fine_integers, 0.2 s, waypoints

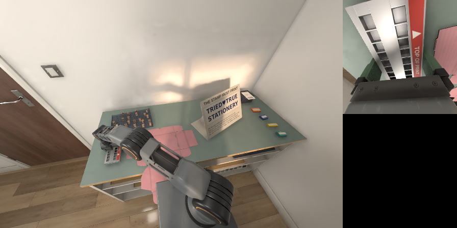R 470 458 22, 5 0 -100, 0 -100 0, 92. Base. Head -11 46. Camera 20 152 746, 68 -14 -72, -20 -98 0
46996,45792,2212,31388,56,753,9186,0,0,0,-2005,7996

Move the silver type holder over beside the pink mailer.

46998,45730,2580,31396,63,765,8000,0,0,-1,-2018,7984
